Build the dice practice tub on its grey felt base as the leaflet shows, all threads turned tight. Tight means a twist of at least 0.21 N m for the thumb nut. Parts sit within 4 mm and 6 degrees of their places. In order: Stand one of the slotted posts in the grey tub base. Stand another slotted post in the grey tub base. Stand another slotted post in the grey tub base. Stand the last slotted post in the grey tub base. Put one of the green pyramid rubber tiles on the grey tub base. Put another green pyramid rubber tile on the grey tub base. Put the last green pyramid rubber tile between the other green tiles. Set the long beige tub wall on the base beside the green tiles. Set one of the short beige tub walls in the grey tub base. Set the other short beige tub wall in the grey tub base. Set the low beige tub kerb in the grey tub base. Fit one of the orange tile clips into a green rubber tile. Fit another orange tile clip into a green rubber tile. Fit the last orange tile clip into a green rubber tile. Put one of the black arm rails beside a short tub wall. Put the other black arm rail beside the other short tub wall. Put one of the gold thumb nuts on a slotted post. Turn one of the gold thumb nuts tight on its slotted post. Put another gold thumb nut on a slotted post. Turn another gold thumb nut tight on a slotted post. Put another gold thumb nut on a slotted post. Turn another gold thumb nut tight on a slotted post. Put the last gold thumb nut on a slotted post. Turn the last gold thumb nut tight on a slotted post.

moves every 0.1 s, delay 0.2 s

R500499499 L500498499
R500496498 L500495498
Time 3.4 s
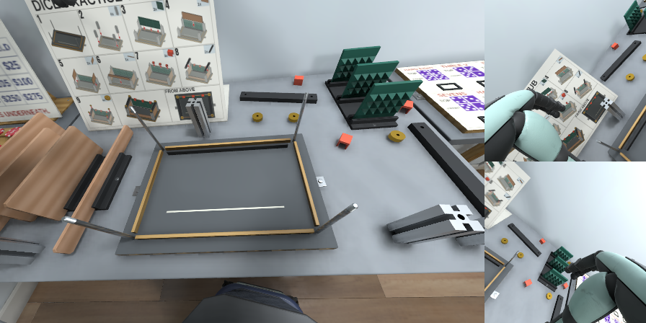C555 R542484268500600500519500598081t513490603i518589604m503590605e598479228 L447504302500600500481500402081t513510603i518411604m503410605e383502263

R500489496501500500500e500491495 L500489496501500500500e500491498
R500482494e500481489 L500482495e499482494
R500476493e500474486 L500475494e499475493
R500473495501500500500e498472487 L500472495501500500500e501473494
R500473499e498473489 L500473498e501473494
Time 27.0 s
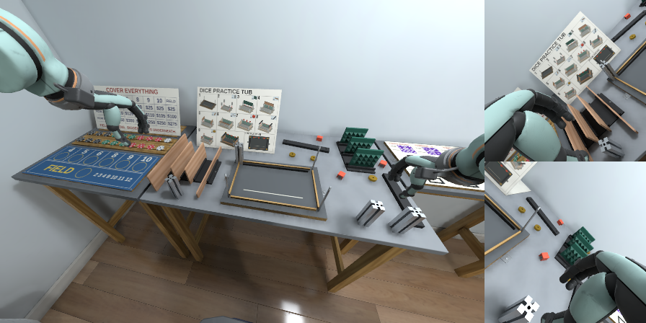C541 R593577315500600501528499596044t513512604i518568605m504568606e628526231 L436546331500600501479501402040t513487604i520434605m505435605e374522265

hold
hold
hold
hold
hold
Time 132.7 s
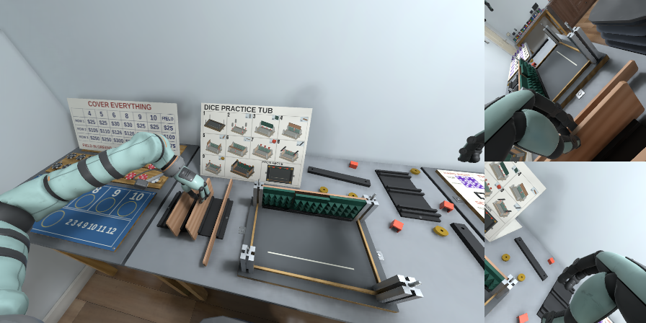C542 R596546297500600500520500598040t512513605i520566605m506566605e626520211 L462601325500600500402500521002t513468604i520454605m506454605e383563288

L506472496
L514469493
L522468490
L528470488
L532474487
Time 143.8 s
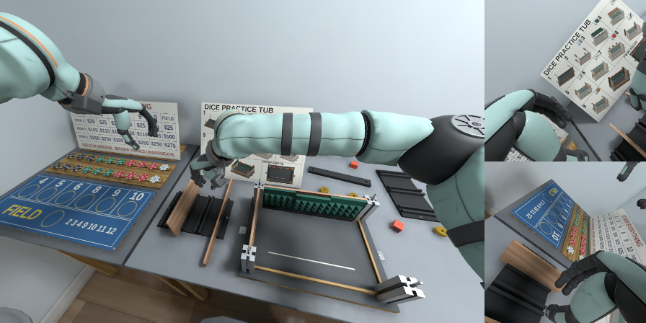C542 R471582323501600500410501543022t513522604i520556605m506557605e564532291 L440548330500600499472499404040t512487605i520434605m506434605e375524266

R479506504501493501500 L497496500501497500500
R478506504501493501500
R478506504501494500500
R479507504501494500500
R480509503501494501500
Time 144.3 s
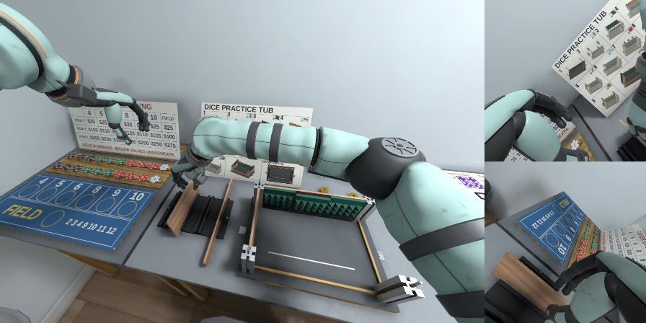C542 R457586326500600499405500530022t513522604i520556605m506557605e549540292 L436545331500600500480500402040t512487605i520434605m506434605e375523265

R482510502501494501500
R488511501501496500500e478508495
R494510500500498500500e487503496
R498505499
hold
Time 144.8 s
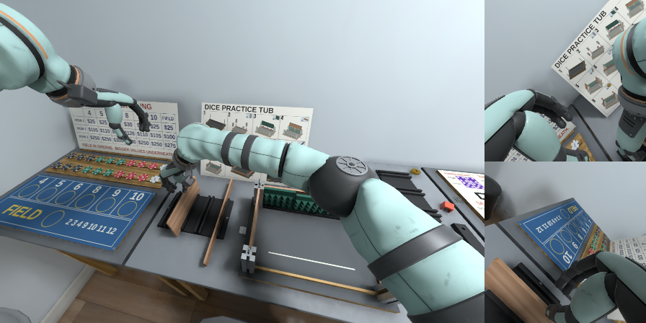C542 R448593328500600500402501520022t513522604i520556605m506557605e535546289 L437546331500600500480500402040t512487605i520434605m506434605e375523265

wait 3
L501498498
R502498499 L502498498
hold
R502498498 L502498498
hold
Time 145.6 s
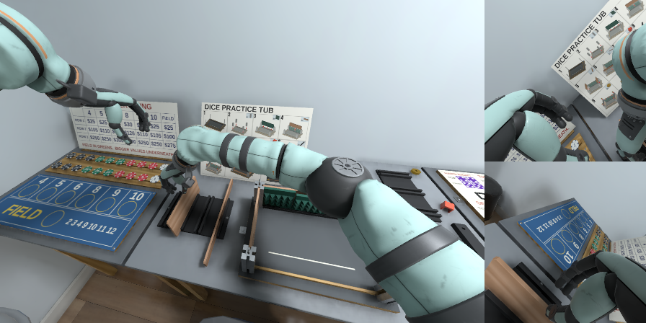C542 R448594328500600500402500520022t513522604i520556605m506557605e534547289 L437545331500600500480500402040t512487605i520434605m506434605e375523266

hold
R501502498
R501506498501500500500e498501499 L501498499
R502510498e497499500
R502513498t500502500i500497500m500497500e498500499
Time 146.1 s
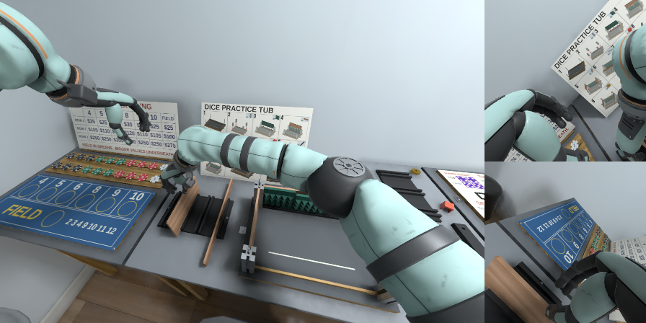C542 R448594328500600500402500520022t513522604i520556605m506557605e535547289 L437545331500600500480500402040t512487605i520434605m506434605e375523266

R502512498t500501500i500499500m500499500e496502500
R502508498t500505499i500497499m500497499e496502500
R502504498t500503501i500498500m500498500
Rt500502500i500498500m500498500
Rt500499501
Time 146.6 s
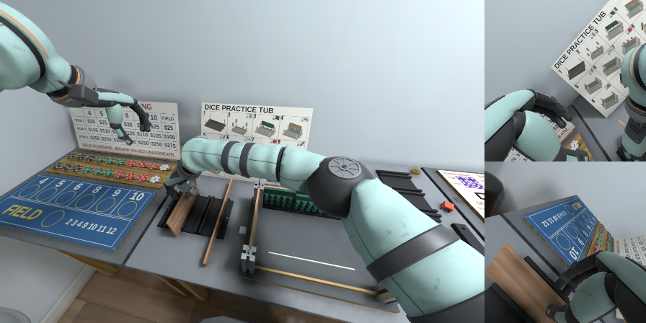C542 R448601328500600500402500520019t513523604i520555605m506555605e534546289 L437545331500600500480500402040t512487605i520434605m506434605e375523266

Rt500501500i500499500m500499500
Rt500506499i500497499m500497499
Rt500504500i500495500m500496500
Rt500504500m500496500
Rt500503501i500496501m500496501
Rt500504500i500495500m500496500
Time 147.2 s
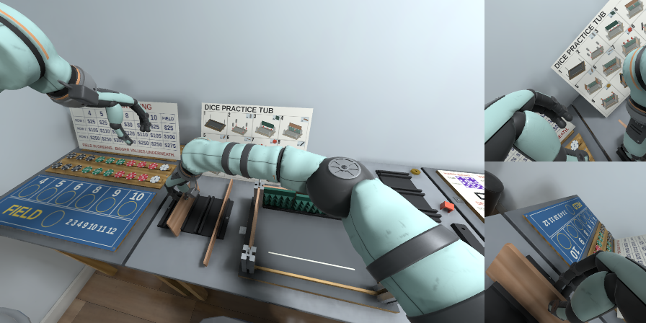C542 R448602328500600500402500520010t513529604i520550605m506551605e535547289 L437545331500600500480500402040t512487605i520434605m506434605e375523266

Rt500504500i500494500m500495500
Rt500501500i500497500m500495500
Rt500504499i499498499m500499499
Rt501509497i499497498m499498498
Rt501514495i499495497m499497497
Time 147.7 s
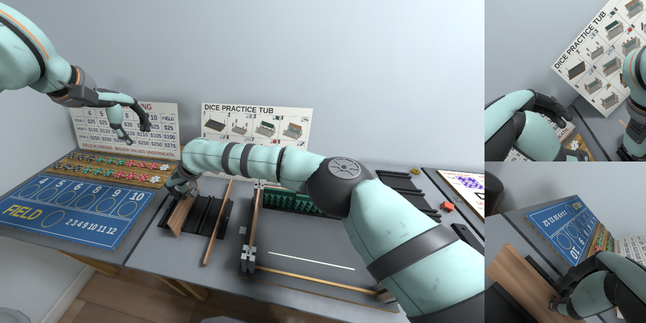C542 R448602328500600500402500520003t513530605i521546606m506546606e535547289 L437545331500600500480500402040t512487605i520434605m506434605e375523266

hold
Ri498494498m500495498
Rt501511496i498493498
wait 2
R501491499
R501484499
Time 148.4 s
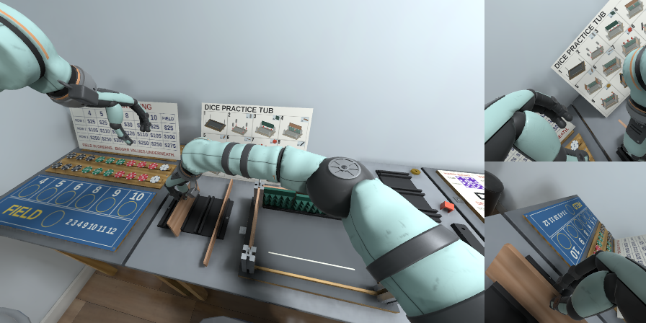C542 R448602328500600500402500520002t513532604i520546606m506546605e535547289 L437545331500600500480500402040t512487605i520434605m506434605e375523266

R502475498
R506467498
R515462498500501500500
R525460498500502500500
R534463498500502500500e534474502
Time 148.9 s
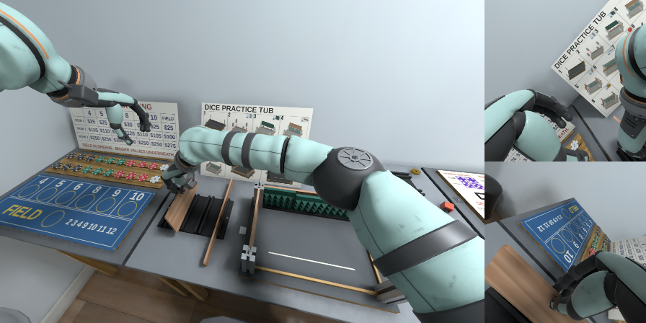C542 R450590328500600501402500520002t513532604i520545606m506546605e539538290 L437545331500600500480500402040t512487605i520434605m506434605e375523266

R541469498500503500500e538476501
R545474498499503500500e541482499
R548478498499503500500
R550479498500503500500
R552479498500503499500
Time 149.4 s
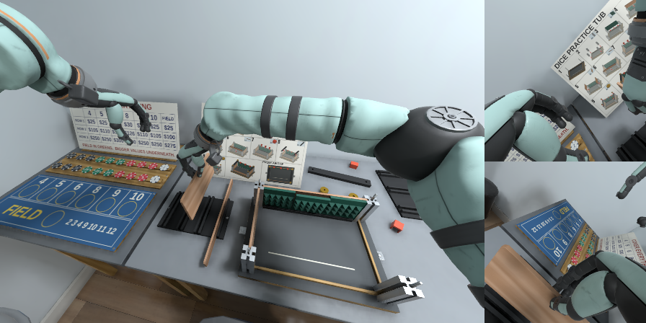C542 R468574327500600501403500525002t513532604i520545606m506546605e556527290 L437545331500600500480500402040t512487605i520434605m506434605e375523266

R553479498499504499500
R553479498499504500500e541491485
R552480498499503500500e539492483
R552479498499503499500
R553479498499504499500
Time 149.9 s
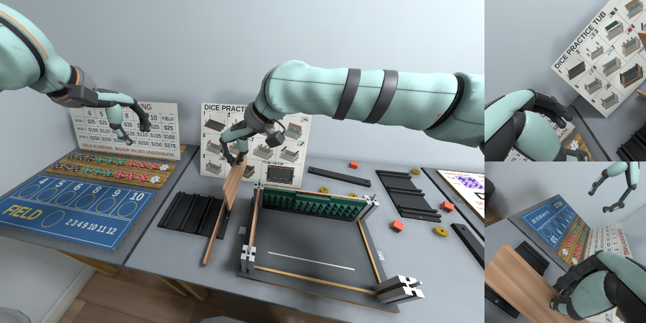C542 R498562327500600501405499532002t513532604i520545606m506546605e586520281 L437545331500600500480500402040t512487605i520434605m506434605e374523266

R552480498499504500500
R551480498500503500500
R549481498500503499500
R542483499499503499500e518495481
R535486499499502500500
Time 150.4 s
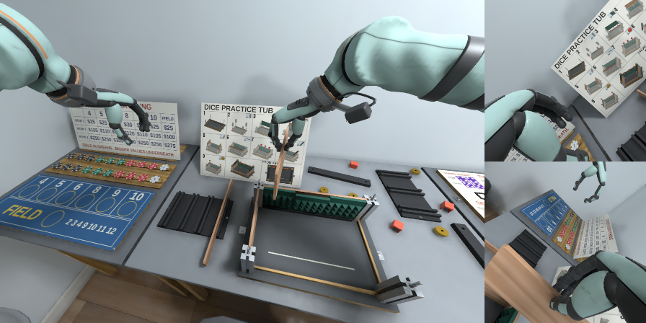C542 R524552326500600501407499538002t513532604i520545606m506546605e601519271 L437545331500600500480500402040t512487605i520434605m506434605e374523265

R531488499500502500500
R530489499500502500500
R530492498500502499500
R530494498500502499500
R527501498500502500500
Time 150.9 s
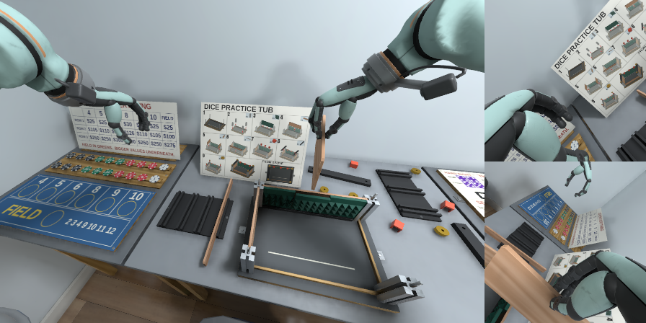C542 R543545325500600501409499542002t513532604i520545606m506546605e610518262 L437545331500600500480500402040t512487605i520434605m506434605e374523265

R523508498500502500500
R514511499
R505512499
R501507499
hold
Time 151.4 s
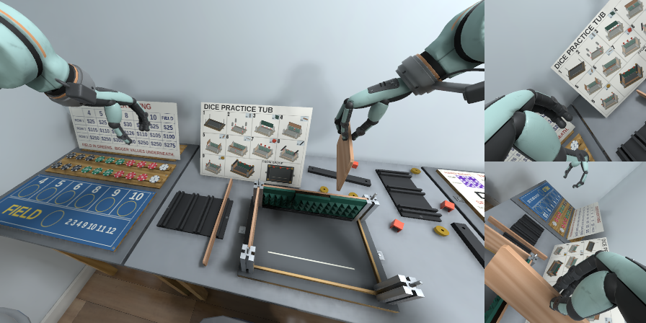C542 R556548325500600501411500545002t513532604i520545606m506546605e615521256 L437545331500600500480500402040t512487605i520434605m506434605e374523266

hold
hold
hold
R500499499
hold
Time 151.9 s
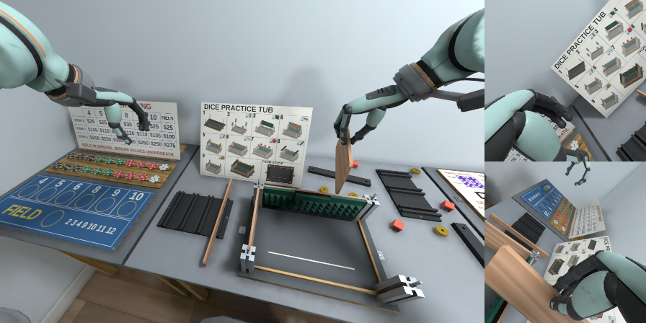C542 R556550325500600501411500545002t513532604i520545606m506546605e616521256 L437545331500600500480500402040t512487605i520434605m506434605e374523266

Rt502511496
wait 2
B498498502
B494491506
B488481512
B481471518
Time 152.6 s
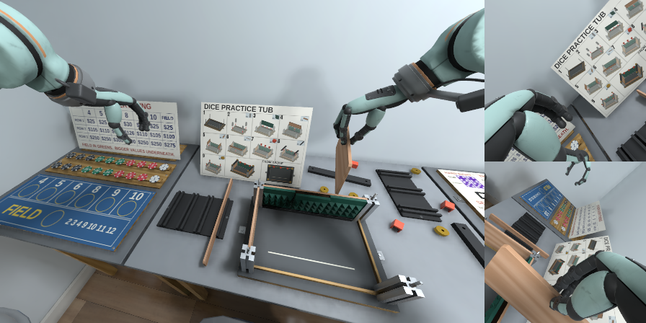C542 R556550325500600500411500545002t513532604i520545606m506546605e617521255 L437545331500600500480500402040t512487605i520434605m506434605e375523264

B476463523
B472456527
R501499498 B469450531
B467447533
B466446534
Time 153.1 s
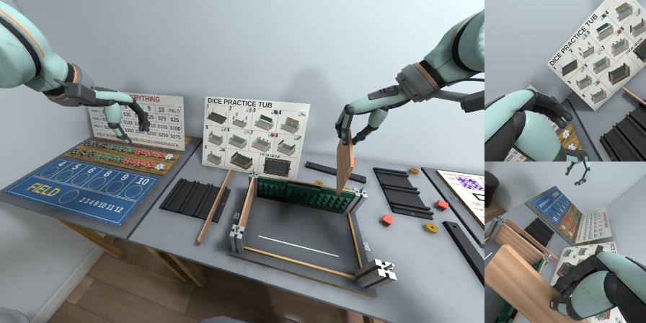C542 R557549325500600501411500545002t513532604i520545606m506546605e616521255 L437545330500600500480500402040t512487605i520434605m506434605e375523265

B467448533
B469451531
B471455528
B475461524
B481470519
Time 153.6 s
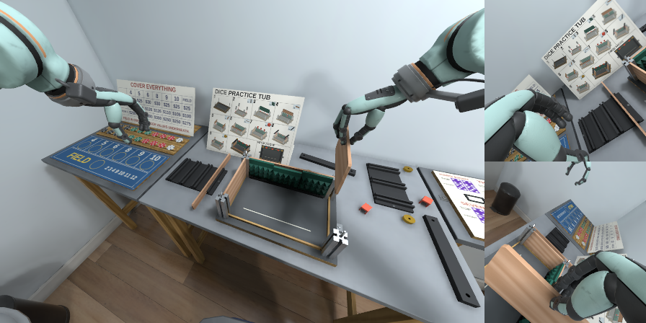C542 R556550325500600501411500545002t513532604i520545606m506546605e615521257 L436545331500600500480500402040t512487605i520434605m506434605e374523266

B487479514
B493489507
hold
hold
hold
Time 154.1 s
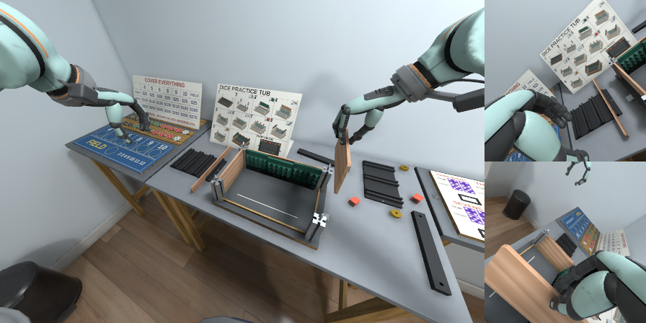C542 R556550326500600501411500545002t513532604i520545606m506546605e614522258 L436545332500600500480500402040t512487605i520434605m506434605e373523267

L500497497500500500500
hold
hold
hold
hold
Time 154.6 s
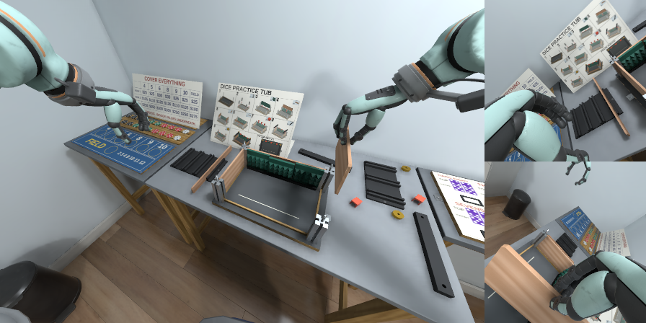C542 R556550325500600501411500545002t513532604i520545606m506546605e616521256 L436545331500600500480500402040t512487605i520434605m506434605e374523265

hold
hold
R501504497
R503512496
R503521496
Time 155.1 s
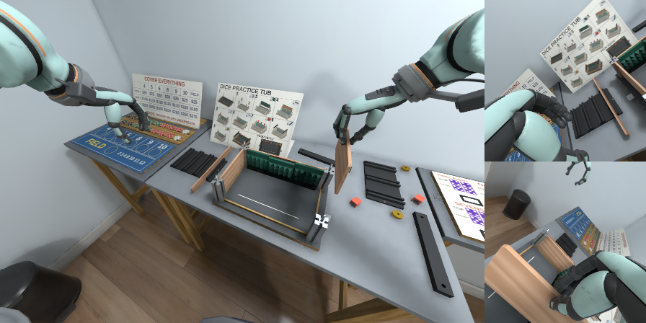C542 R556550325500600501411500545002t513532604i520545606m506546605e616522256 L436545331500600500480500402040t512487605i520434605m506434605e374523266

R503528496
R502532497500501500500
R501531497t503511497m499494497
R500523498
R500515499
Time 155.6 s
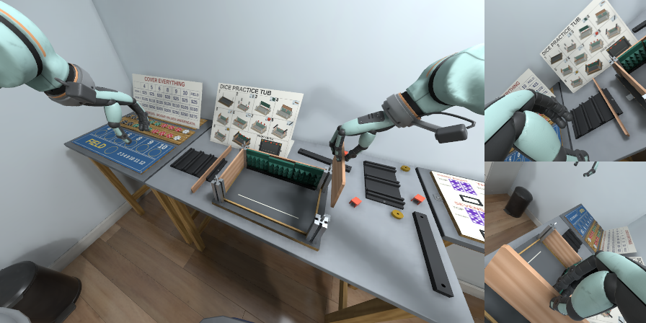C542 R557565324500600501411500546002t513532604i520545606m506546605e619529254 L436545331500600500480500402040t512487605i520434605m506434605e374523266

R500507498
hold
hold
hold
R501502500500499501500
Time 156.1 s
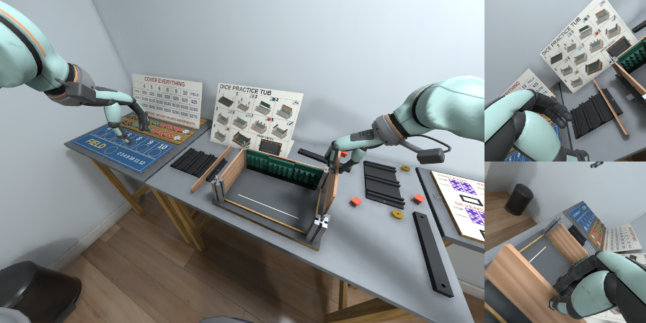C542 R557571324500600501411500546002t513531605i520545606m505546605e620531254 L436545331500600500480500402040t512487605i520434605m506434605e374523266

R501506500499499502500
R501506499
R501504499500500501500
R500503499t501511496i498493497m500495497
R500503498
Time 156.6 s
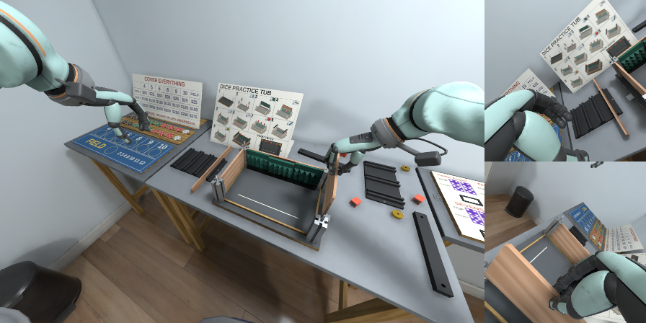C542 R558574324498600500411499545002t513531605i520545606m505546605e620533255 L436545331500600500480500402040t512487605i520434605m506434605e374523266

R500504498
R500504499
hold
hold
hold
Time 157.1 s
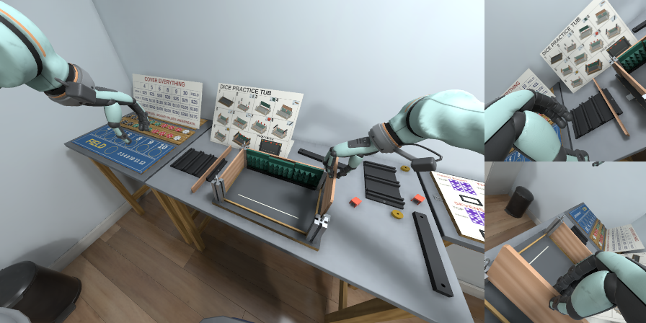C542 R558576324498600500411498545001t513531605i520545606m505545605e620534255 L436545331500600500480500402040t512487605i520434605m506434605e374523266

R501496500
R501492500
R501490500e498493501
R500490499
R500493498
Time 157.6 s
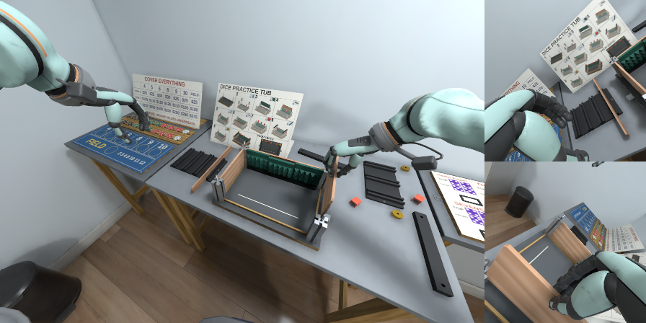C542 R558575324498600500411498545001t513531605i520545606m505546605e620533255 L436545331500600500480500402040t512487605i520434605m506434605e374523266

R500497499499500501500
R501499500498500501500t501511496m500496498
R501500500498500501500
R501500500498499501500
R500499499498499500500
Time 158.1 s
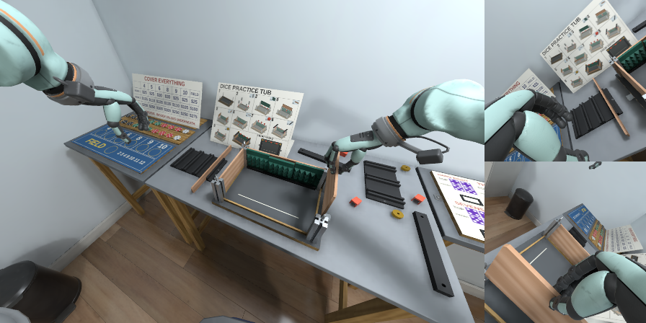C542 R558573324497600498411498545002t513531605i520545605m506546605e619531255 L436545331500600500480500402040t512487605i520434605m506434605e374523266

R500498499499500500500
hold
hold
hold
R500498499
R500497498500501500500
